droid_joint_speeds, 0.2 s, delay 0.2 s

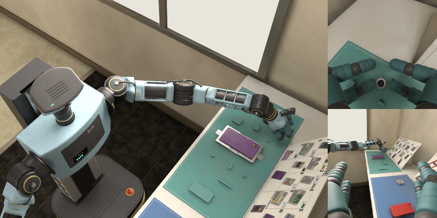R joints 24 57 31 98 -43 93 -132, 392 -335 289, 27 96 -7, 96 -26 10, 112, tips 19 -66 131, 19 66 131, -19 66 131, -19 -66 131. L joints 76 43 -45 36 -137 57 -72, 710 576 36, 62 34 -71, 48 -88 0, 17, tips 19 17 109, 19 -17 109, -19 -17 109, -19 18 109. Torso joints 520. Base. Camera 763 -325 1290, -36 45 -82, 80 59 -3

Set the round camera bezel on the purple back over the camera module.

[0.00, 0.00, 0.00, 0.00, 0.00, 0.00, 0.00, 0.00, 0.000, 0.000, 0.000, 0.000, 0.000, 0.000, 0.000, 0.000, 0.000, 0.000, 0.000, 0.000, -0.08, 0.01, -0.01, 0.01, 0.01, -0.07, 0.02, 0.84, 0.000, 0.000, 0.000, 0.000, 0.000, 0.000, 0.000, 0.000, 0.000, 0.000, 0.000, 0.000, 0.000, 0.000, 0.000, 0.00]
